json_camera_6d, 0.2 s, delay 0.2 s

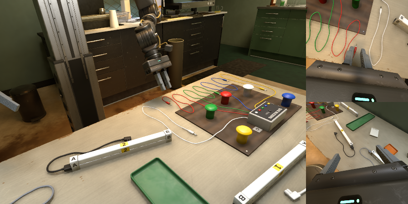R -380 23 436, 84 54 3, -8 19 -98, 110. L 53 -64 764, 38 92 7, -77 35 -54, 22. Base. Camera 407, -4 -87 -50
{"right": {"position": [-0.380, 0.023, 0.436], "rotation": [0.536, -0.820, -0.200, -0.080, 0.186, -0.979], "gripper": 0.110}, "left": {"position": [0.053, -0.064, 0.764], "rotation": [0.519, -0.151, -0.841, -0.766, 0.353, -0.537], "gripper": 0.022}, "base": [0.000, 0.000, 0.000]}

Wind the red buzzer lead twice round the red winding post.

{"right": {"position": [-0.379, 0.023, 0.436], "rotation": [0.536, -0.820, -0.200, -0.080, 0.187, -0.979], "gripper": 0.110}, "left": {"position": [0.065, -0.021, 0.777], "rotation": [0.508, -0.155, -0.847, -0.775, 0.346, -0.529], "gripper": 0.022}, "base": [0.000, 0.000, 0.000]}
